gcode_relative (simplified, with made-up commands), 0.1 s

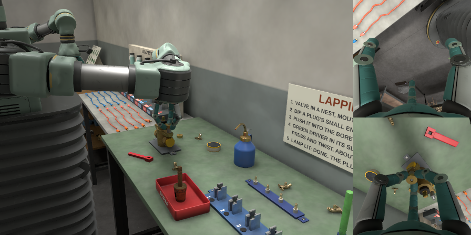R 498 -51 102, 0 0 -100, -33 94 0, 18, tips 0 -18 146, 16 5 145, -11 12 145. L 248 409 221, 0 0 -100, 0 -100 0, 142, tips 0 82 147, 71 -41 147, -71 -41 147. Base. Camera 104 -958 468, 40 86 -32, 90 -43 -3

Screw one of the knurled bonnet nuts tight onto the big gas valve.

T1 G91 G1 X0.2 Y0.4 Z-0.4 A0.0 B-0.4 C-10.8 S2.3
T1 M100 (index) -1.2 2.2 -0.2
T1 M100 (middle) -1.0 -2.7 -0.1
